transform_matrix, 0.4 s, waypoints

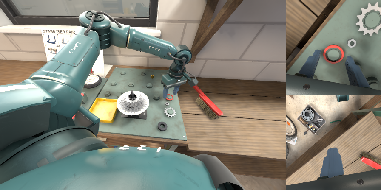R 361 -268 194, 0 0 -100, 0 100 0, 0. L 479 122 34, 0 1 -100, -83 55 1, 54. Base. Head 33 45. Camera 97 45 391, 59 39 -71, 55 -84 0
right matrix: -1.000 -0.003 0.000 0.361 -0.003 1.000 0.001 -0.268 0.000 0.001 -1.000 0.194; gripper: 0.000
left matrix: -0.552 -0.834 -0.002 0.479 -0.834 0.551 0.006 0.122 -0.004 0.005 -1.000 0.034; gripper: 0.054
base: 0.000 0.000 0.000
head: 0.580 0.786

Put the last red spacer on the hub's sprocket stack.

left matrix: -0.551 -0.835 -0.001 0.479 -0.835 0.551 0.005 0.121 -0.004 0.004 -1.000 0.025
head: 0.577 0.786
